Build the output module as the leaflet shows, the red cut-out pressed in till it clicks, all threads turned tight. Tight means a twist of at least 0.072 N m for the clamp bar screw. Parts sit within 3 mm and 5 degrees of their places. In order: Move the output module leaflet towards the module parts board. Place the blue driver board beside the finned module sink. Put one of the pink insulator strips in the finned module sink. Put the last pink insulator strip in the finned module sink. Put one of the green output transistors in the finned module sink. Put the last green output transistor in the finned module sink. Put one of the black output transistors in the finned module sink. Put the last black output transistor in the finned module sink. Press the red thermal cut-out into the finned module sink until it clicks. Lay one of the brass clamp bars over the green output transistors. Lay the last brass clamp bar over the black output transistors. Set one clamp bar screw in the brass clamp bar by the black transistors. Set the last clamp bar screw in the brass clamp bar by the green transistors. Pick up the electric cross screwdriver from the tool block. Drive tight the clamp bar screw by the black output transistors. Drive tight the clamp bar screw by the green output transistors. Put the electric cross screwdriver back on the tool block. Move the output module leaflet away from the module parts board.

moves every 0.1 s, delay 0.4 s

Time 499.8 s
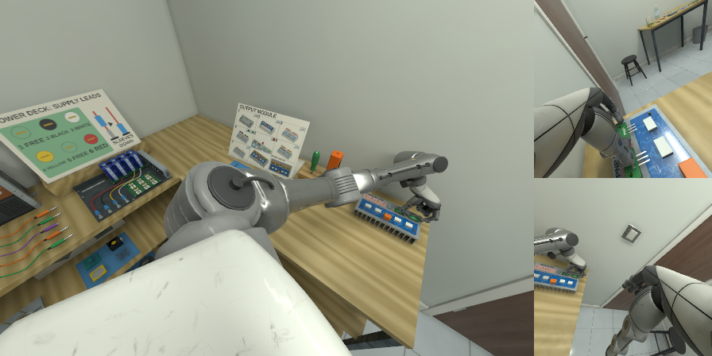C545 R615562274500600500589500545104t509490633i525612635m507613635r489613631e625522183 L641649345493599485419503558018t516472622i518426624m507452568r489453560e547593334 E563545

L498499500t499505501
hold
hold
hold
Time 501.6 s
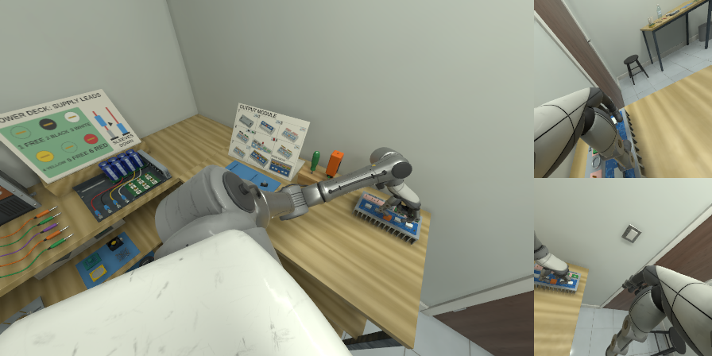C545 R616562274500600500589500545104t509490633i525612635m507613635r489613631e625522183 L611640338497599487414504551023t515476622i517423624m507453579r489457571e516618339 E563545

L448500519501496500500e457506503
L449500522501497500500e458503502
L451500525501497500500e459499503
L452500527501496500500e460497503
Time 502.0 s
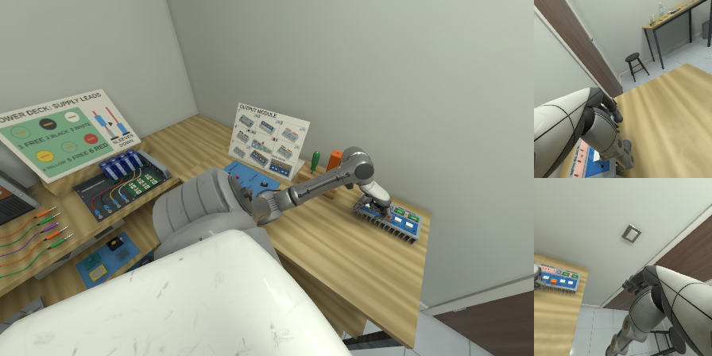C545 R616562274500600500589500545104t509490633i525612635m507613635r489613631e626522183 L589640342499599488412504546023t515476622i517423624m507453580r489457571e495627339 E563545

L453499528501496500500e462496503
L454499528501496500500e464494503
L454500528501497501500e465493501
L454500529502497501500
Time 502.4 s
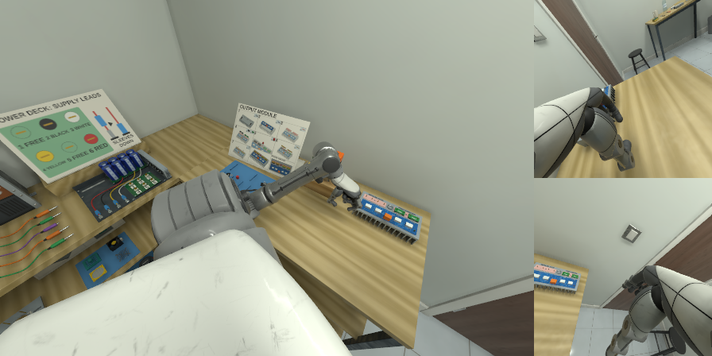C545 R616562275500600500589500545104t509490633i525612635m507613635r489613631e626522183 L567641352500600490409504541023t515476622i517423624m507453580r489457571e475628340 E563545

L454499529502496500500
L454499528501496500500
L454499528501496500500e472492497
L455499528502496500500e475492496
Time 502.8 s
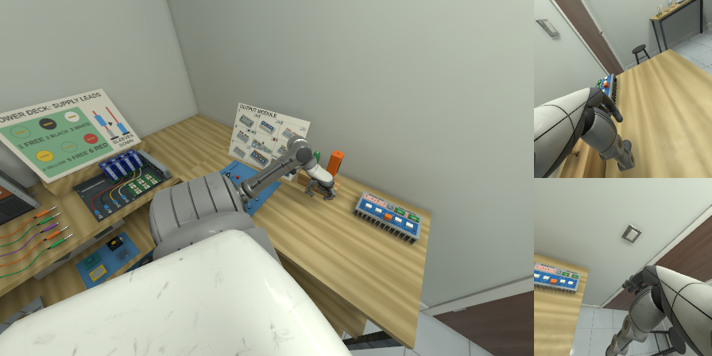C545 R616562275500600500589500545104t509490633i525612635m507613635r489613631e626522183 L548641365501600492407504536023t515476622i517423624m507453580r489457571e458626340 E563545

L455499528502496500500e476490498
L454500528502496501500e478489499
L454501528501497501500e480490498
L456504527502497500500
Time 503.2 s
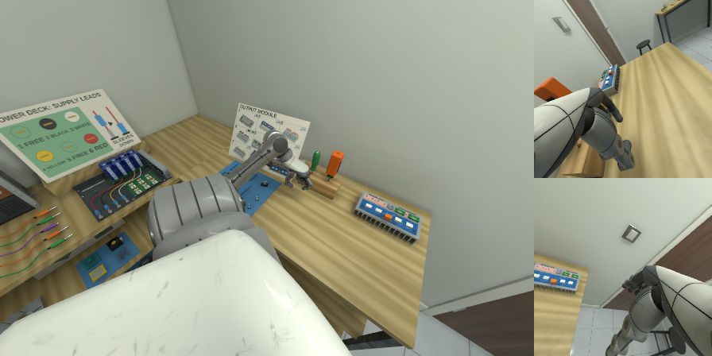C545 R616562275500600500589500545104t509490633i525612635m507613635r489613631e626522183 L528641378503600494405505531023t515476622i517423624m507453580r489457571e443623339 E563545

L458510526502496500500
L464516522502496500500
L475522515
L486524507501498501500
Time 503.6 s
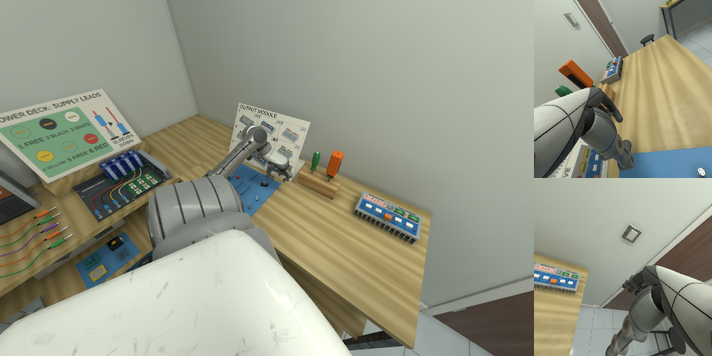C545 R616562275500600500589500545104t509490633i525612635m507613635r489613631e626522183 L508641391503600496403504526023t515476622i517423624m507453580r489457571e433619337 E563545

L494520502
L499513499
L500506498
hold
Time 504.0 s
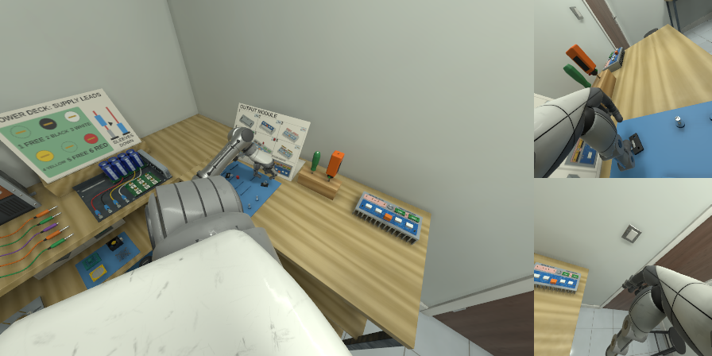C545 R616562274500600500589500545104t509490633i525612635m507613635r489613631e626522183 L495650399504600498402505521023t515476622i517423624m507453580r489457571e428617335 E563545

hold
hold
hold
L501499499
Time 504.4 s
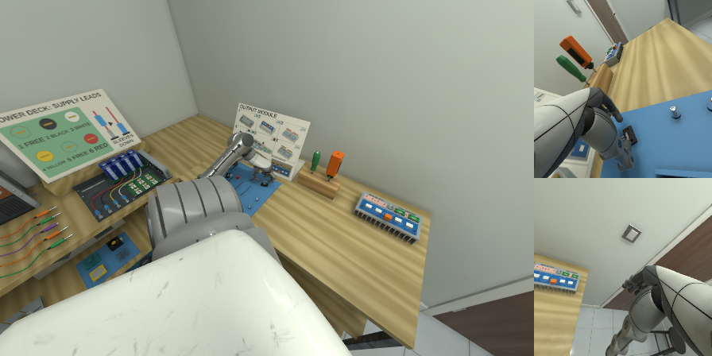C545 R616562274500600500589500545104t509490633i525612635m507613635r489613631e626522182 L494655400503600498402504520023t515476622i517423624m507453580r489457571e428618333 E563545

hold
L501499499
hold
hold
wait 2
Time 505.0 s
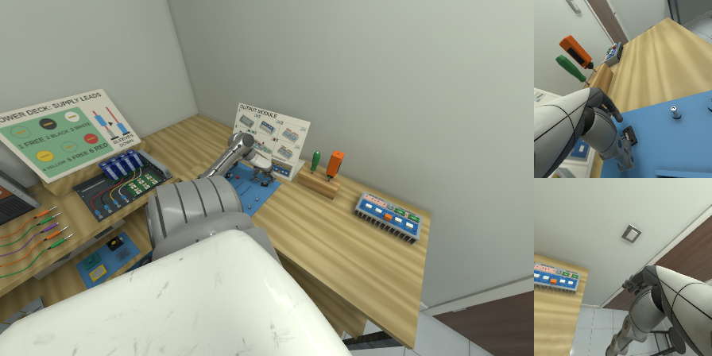C545 R616562274500600500589500545104t509490633i525612635m507613635r489613631e626522183 L495655400503600499402504520023t515476622i517423624m507453580r489457571e428618334 E563545

hold
L500501498501499502500t500503500i500497500
L500504497502499504500
L499506497
L500506498501500502500
L500506499
L499506499
L499506499
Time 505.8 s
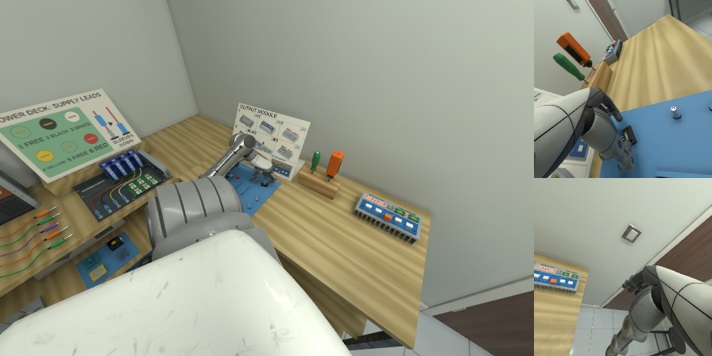C545 R616562274500600500589500545104t509490633i525612635m507613635r489613631e626522183 L495656399500600500402500520026t515478622i517421624m507453580r489457571e428619333 E563545

L499505499
hold
hold
Lt500498500i500502500
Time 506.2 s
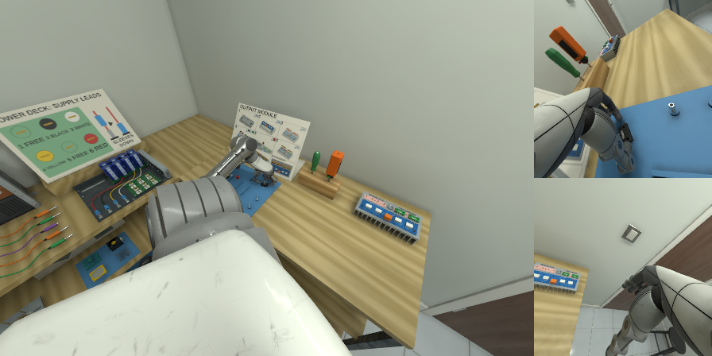C545 R616562274500600500589500545104t509490633i525612635m507613635r489613631e626522183 L495659399499600500402499520027t515479622i517420624m507453580r489457571e428619333 E563545

Lt501495500i500505500
Lt501495500
Lt501495500i501505500
Lt501496500i501505500
Lt501495500i501505500
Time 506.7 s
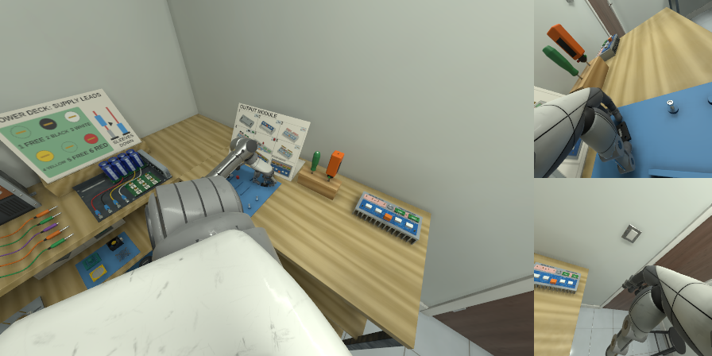C545 R616562275500600500589500545104t509490633i525612635m507613635r489613631e626522183 L494661399499600500402499520026t515479622i517420623m507453580r489457571e429620332 E563545

Lt500498499i500502499
L500500499t500496499i500504498m500500498r500499498
Lt500496499m500500496r500500497
Lt500495499i501506499r500500497
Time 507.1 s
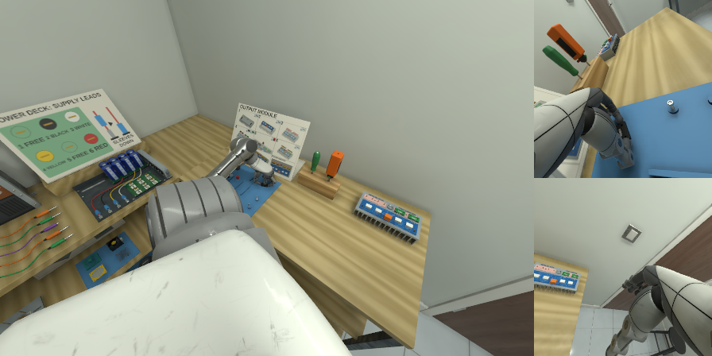C545 R616562275500600500589500545104t509490633i525612635m507613635r489613631e626522183 L494661399499600501402499520019t516473622i517425624m507453580r489457571e429620332 E563545

Li501505499m500500497r500500497
Lm500500498
Lt500494499r500499498
L500498499
L500494499
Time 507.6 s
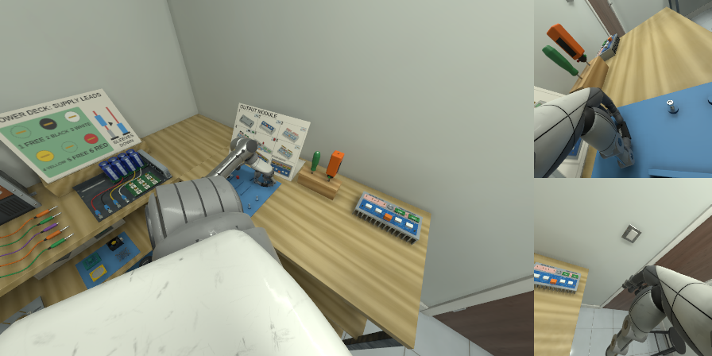C545 R616562275500600500589500545104t509490633i525612635m507613635r489613631e626522183 L495661399499600501402499520017t516473622i517426623m507453576r489457568e429620333 E563545

L499491498
L499488498
L500485498500499500500t501494498i501507498m500500498r500500499
L501481498500495500500t501493498m500500497r500499498
